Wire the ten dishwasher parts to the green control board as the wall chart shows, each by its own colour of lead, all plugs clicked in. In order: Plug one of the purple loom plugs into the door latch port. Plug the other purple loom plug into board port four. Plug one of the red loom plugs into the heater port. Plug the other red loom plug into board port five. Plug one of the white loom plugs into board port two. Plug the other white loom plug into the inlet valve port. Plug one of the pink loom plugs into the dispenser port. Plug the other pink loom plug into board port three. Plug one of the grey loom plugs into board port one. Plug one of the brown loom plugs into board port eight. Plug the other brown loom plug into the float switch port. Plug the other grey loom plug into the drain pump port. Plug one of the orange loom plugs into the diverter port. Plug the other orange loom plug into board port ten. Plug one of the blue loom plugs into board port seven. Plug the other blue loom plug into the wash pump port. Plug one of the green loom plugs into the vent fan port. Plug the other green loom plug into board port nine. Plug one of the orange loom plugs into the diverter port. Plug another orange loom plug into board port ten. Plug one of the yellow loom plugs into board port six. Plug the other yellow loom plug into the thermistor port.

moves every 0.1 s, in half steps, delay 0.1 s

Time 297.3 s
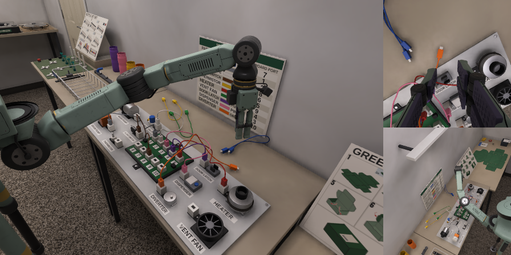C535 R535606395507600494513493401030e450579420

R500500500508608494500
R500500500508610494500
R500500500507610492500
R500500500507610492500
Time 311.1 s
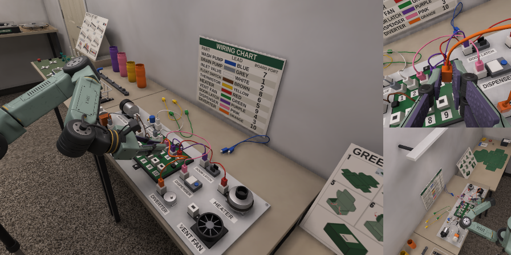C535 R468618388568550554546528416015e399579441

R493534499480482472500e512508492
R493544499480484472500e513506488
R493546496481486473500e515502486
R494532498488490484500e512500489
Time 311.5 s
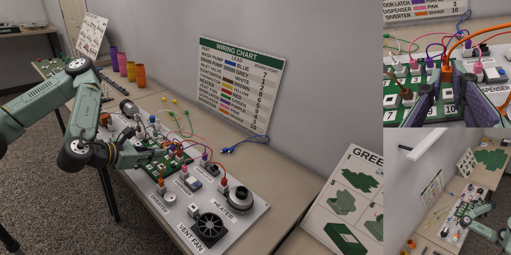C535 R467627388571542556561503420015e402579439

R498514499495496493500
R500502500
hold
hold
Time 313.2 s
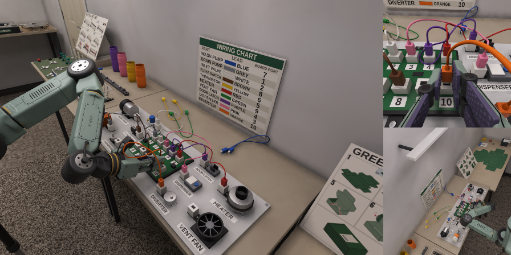C535 R467633388570543557564498424015e404579436

R500516500497500503500e502504501
R502520501496500505500
R503526503495500506500
hold
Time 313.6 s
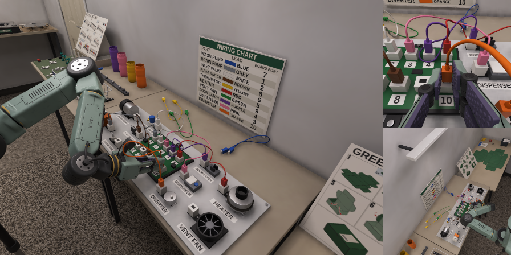C535 R467635388569544557565497424015e404578436

hold
R502514501
hold
hold
R502508501496500505510
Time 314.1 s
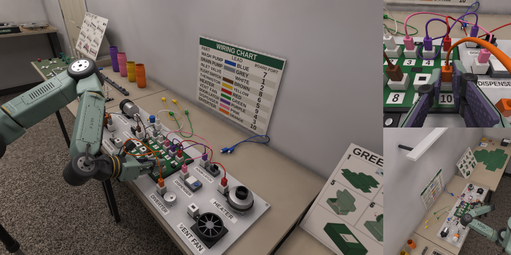C535 R467636388569544557565497424015e404579436

R502502501496502505511
R502500501
R502500501497500503500
hold
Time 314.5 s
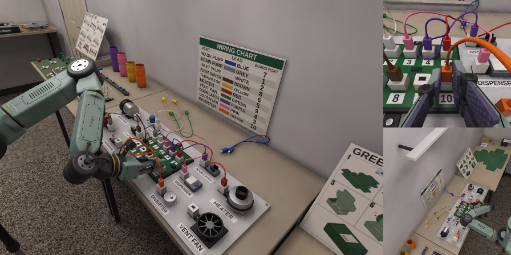C535 R467636388569546556564497423015e404579437

hold
hold
hold
hold
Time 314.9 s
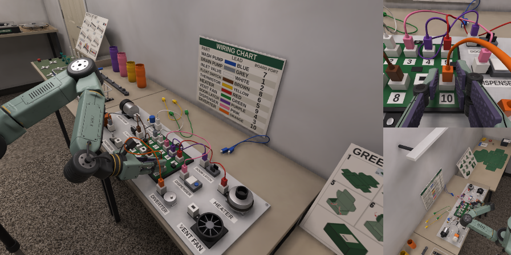C535 R467636388568547556564497424026e403579437

R495496496
R469480475
R442462451
R433458443
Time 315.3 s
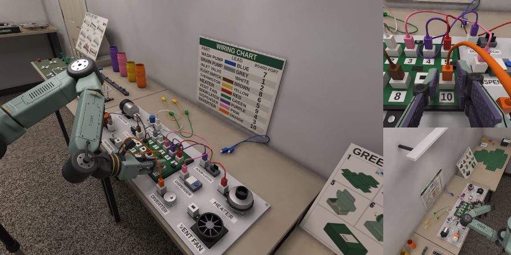C535 R465635387568547556565497424026e404579436

R436460454e515468465
R433456489e485456490
R431462521e459460520
R459486531
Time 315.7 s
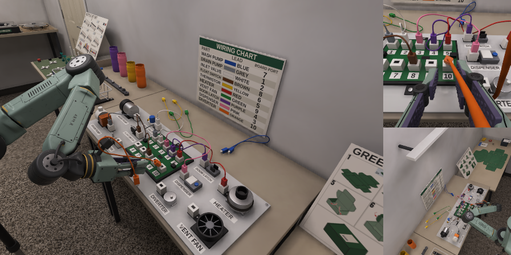C535 R452626379568547556564497423026e406573431

R485498517
hold
hold
hold
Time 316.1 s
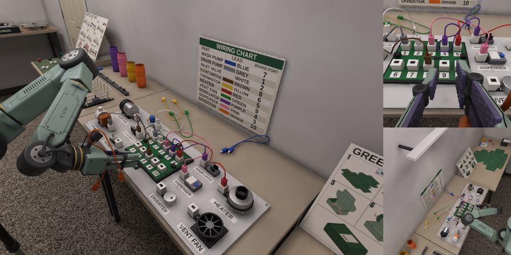C535 R447625382569547556564497423026e401571435

hold
hold
hold
hold
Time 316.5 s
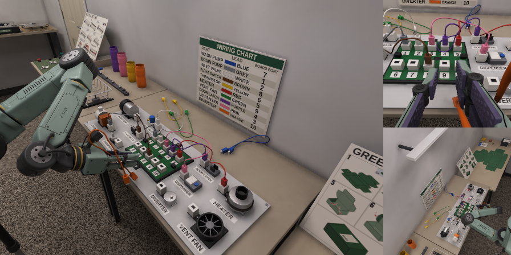C535 R447625382568547556564497424026e401571435

hold
R502470501495500514504
R503438503489502528500
R503420503485502535500
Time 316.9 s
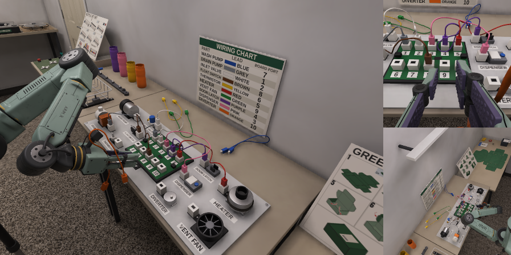C535 R447623382567550556564499424026e400570436

R505422504482504535500
R517430507482504535500e464480516
R526438512485504532500e471474506
R522460509491502519500e484480500
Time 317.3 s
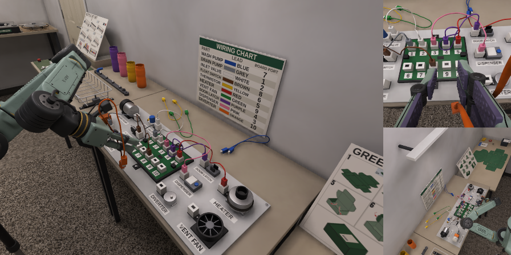C535 R448607383553571547562505422030e391568442

hold
hold
hold
hold
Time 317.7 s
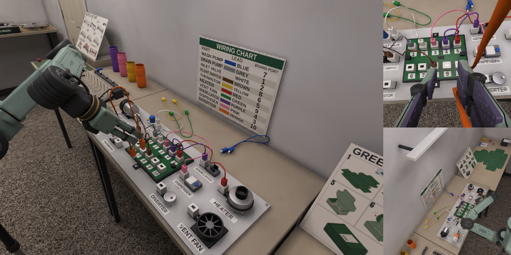C535 R451602384547577543561507421030e389565441

hold
hold
hold
hold
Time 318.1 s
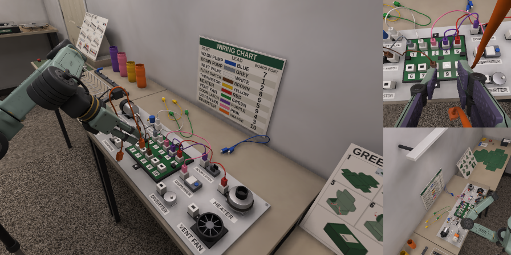C535 R451602384547577543561507421030e389565441

hold
hold
hold
hold
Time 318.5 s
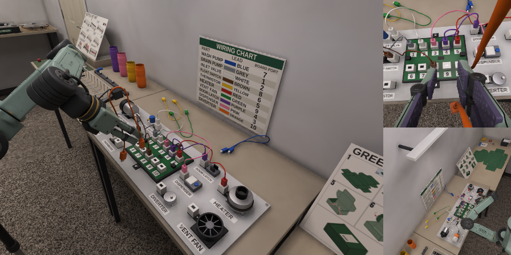C535 R451602384547577543561507421030e389565441

hold
B501499500
B503499500
R500500500 B504499500
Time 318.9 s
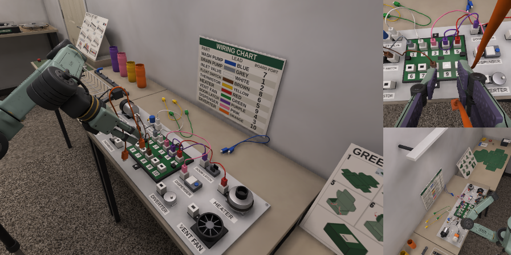C535 R451602384547577543561507421030e390565442

B506498500
B507498500
B508497500
B509497500
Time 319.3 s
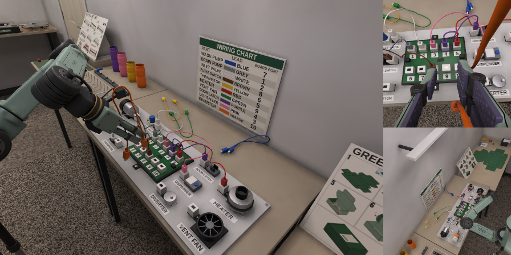C535 R453602385547577543561507421030e392565443

B510497500
B510497500
B510497500
B510497500
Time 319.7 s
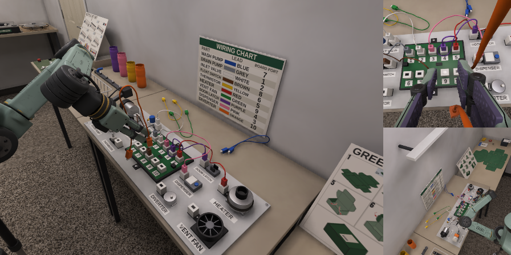C535 R457602387547577543561507421030e395565444

B510497500
B509497500
B508497500
B507498500
